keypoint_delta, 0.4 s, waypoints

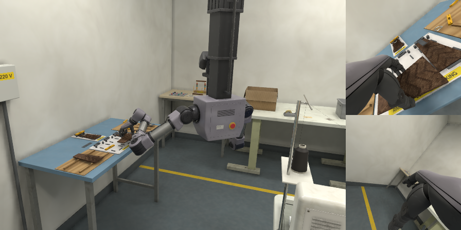R 382 642 2251, -17 88 44, -32 -47 82, 96, tips 15 -12 123, 26 105 124, 5 106 125, -16 106 122, -40 102 103. L -332 715 1861, -1 100 0, 94 1 -34, 71, tips 15 -3 124, 24 -90 125, 5 -88 125, -12 -41 57, -27 -39 53. Base. Camera 773, 0 28 96, 100 -1 0

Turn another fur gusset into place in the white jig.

R499500500t500500500 L477497529478499487527500516t501487500i499506500m500508499r500499499l500499498 B500500500
